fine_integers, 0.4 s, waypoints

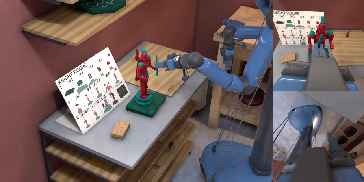R 133 -216 930, -7 -1 -100, 0 -100 1, 60. L 604 117 1149, 70 -58 -42, -68 -72 -13, 5. Base. Camera 847 1809 2170, -7 -82 -57, -100 8 1
13300,-21602,93021,31344,47,-1037,5982,60444,11697,114888,22218,-9896,14909,503,0,0,0

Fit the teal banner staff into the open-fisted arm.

13347,-21676,93033,31343,47,-1039,5982,64724,12573,115688,21612,-6348,16393,24,0,-24,-4
